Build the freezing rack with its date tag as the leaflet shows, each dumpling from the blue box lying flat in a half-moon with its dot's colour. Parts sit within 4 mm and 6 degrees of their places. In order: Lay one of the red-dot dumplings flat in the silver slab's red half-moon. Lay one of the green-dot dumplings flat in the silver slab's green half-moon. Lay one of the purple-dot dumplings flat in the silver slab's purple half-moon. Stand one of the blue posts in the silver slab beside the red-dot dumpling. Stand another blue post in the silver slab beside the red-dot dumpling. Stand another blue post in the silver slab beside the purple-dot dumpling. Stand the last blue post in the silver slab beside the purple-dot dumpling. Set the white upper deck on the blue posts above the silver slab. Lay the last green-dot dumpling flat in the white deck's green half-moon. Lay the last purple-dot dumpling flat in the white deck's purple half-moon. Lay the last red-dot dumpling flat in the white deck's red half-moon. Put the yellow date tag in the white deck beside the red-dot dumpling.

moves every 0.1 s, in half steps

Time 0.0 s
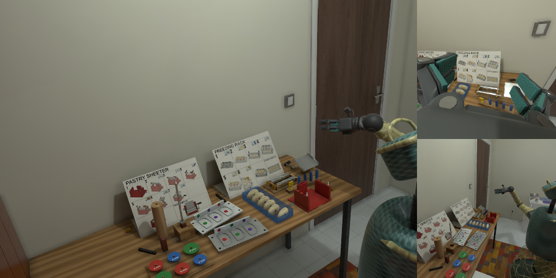C523 R633658630429523567570538561112e763725591

R499502498
R499498498
R499492498e500486500
R499484498e500480500
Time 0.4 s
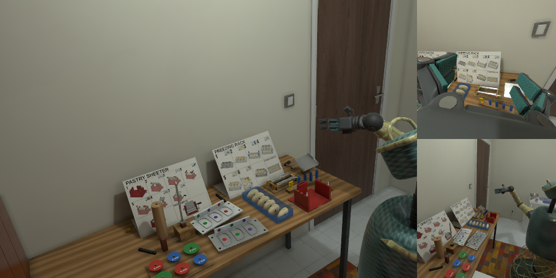C523 R633657630429523567570539561112e763724591

R499476498e498472501
R500468500e500462500
R500460500e498454501
R499452498e497450503
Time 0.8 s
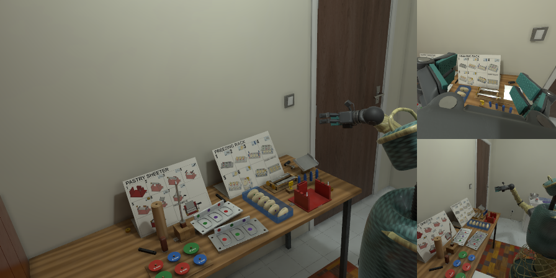C523 R633648630429523567570539561112e763717591

R497446497e496444506
R497450499e497446503
R499454498e499450503
R499462498e500458500
